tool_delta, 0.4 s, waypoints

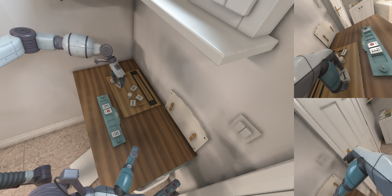R 55 432 92, 53 40 75, 78 10 -61, 119, tips 21 -14 152, 30 130 154, 6 130 155. L -147 779 751, -1 100 1, -79 -1 61, 27, tips 21 -25 153, 22 -90 155, 9 -55 79. Base. Camera 855, 7 78 62, 100 -9 0

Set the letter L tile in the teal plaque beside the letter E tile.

R500500500t500500500 L543497500500501567485t501486497i502514498m500500500 B500500500
